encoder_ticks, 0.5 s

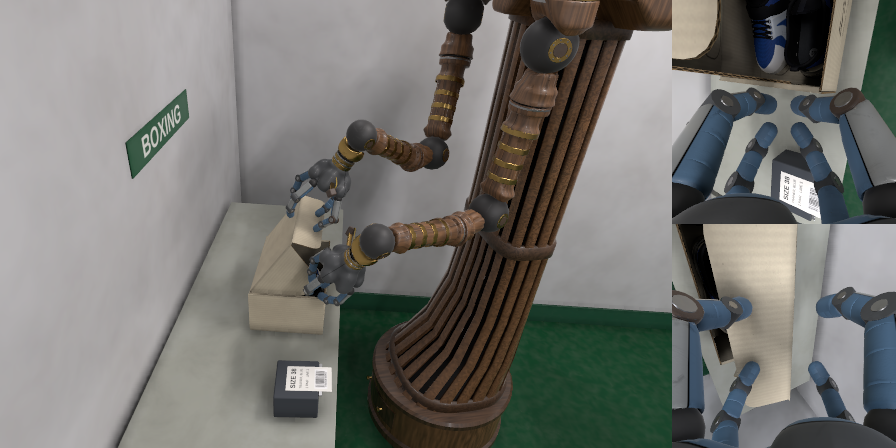R joints -64 20 26 100 -32 -96 87, 630 117 1143, 48 -11 -87, 44 -83 35, 99, tips 0 -59 178, 60 0 178, 0 60 179, -60 1 179. L joints -8 2 32 100 34 -91 12, 620 301 1012, 38 -46 -80, -83 -56 -8, 29, tips 0 24 178, 25 0 179, 0 -25 179, -25 0 179. Torso joints 664. Base. Camera 811 1290 1827, -19 -83 -52, -98 19 6
1317,2276,2345,3183,1688,956,3033,99,0,-59,178,60,0,178,0,60,179,-60,1,179,1957,2072,2417,3188,2434,1017,2180,29,0,24,178,25,0,179,0,-25,179,-25,0,179,664,0,0,2048

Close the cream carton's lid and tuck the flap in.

1317,2274,2345,3184,1688,959,3034,100,0,-60,178,60,0,178,0,60,178,-62,1,180,2035,2280,2415,2893,2327,839,2137,30,0,25,178,25,0,179,0,-25,179,-26,0,179,664,0,0,2048
